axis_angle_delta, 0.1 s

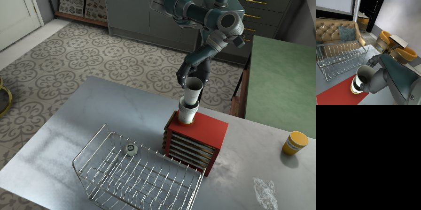R 643 -224 450, 27 -1 -96, 14 -99 5, 59, tips 15 11 125, 24 86 125, 6 83 125, -10 42 58, -22 41 53. Base. Camera 1220 -389 947, -69 5 -73, 3 100 5

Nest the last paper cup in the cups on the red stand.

position: 0.0 -0.2 -1.6; gripper: 4.4; thumb: 0.0 0.5 0.0; index: 0.0 -0.2 0.0; middle: 0.0 -0.3 -0.1; ring: 0.0 0.0 0.0; little: 0.1 -0.1 0.1
base: 0.0 0.0 0.0
